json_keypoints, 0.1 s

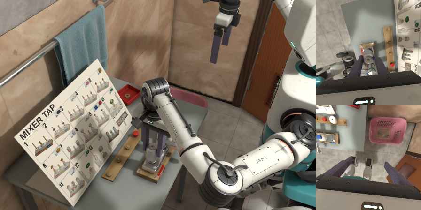R 389 -86 269, 0 0 -100, 0 -100 0, 128. L 444 353 118, 0 0 -100, 100 -2 0, 42. Camera 167 950 942, 30 -66 -69, -89 -45 4
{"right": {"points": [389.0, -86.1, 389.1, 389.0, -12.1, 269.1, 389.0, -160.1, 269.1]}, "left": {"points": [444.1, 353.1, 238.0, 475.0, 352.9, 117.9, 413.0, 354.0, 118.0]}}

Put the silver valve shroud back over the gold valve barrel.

{"right": {"points": [389.1, -86.1, 388.9, 389.1, -12.1, 268.8, 389.1, -160.1, 268.9]}, "left": {"points": [444.0, 352.7, 236.8, 469.8, 354.0, 116.8, 417.8, 352.1, 116.9]}}
